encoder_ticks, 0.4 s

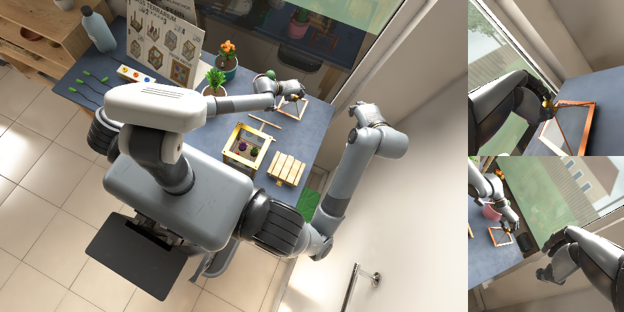R joints 5 31 15 128 46 -81 -22, 544 -339 1174, 34 -8 -94, 80 54 24, 36, tips 16 20 123, 26 73 124, 6 74 124, -13 40 67. L joints 48 4 -55 45 35 -11 8, 706 -113 933, 31 -28 -91, -66 62 -42, 19, tips 17 -29 124, 25 -65 125, 6 -64 125, -13 -40 66. Torso joints 817. Base. Camera -15 -147 1924, 31 14 -94, 47 -88 3
2109,2395,2214,3503,2570,1123,1792,36,16,20,123,26,73,124,6,74,124,-13,40,67,2590,2095,1419,2562,2452,1919,2144,19,17,-29,124,25,-65,125,6,-64,125,-13,-40,66,817,0,0,2048

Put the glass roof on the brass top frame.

2108,2395,2214,3504,2569,1123,1793,36,16,20,123,26,73,124,6,74,124,-13,41,66,2578,2118,1429,2617,2435,1889,2154,0,20,-55,114,24,-50,120,6,-49,119,-13,-40,61,817,0,0,2048
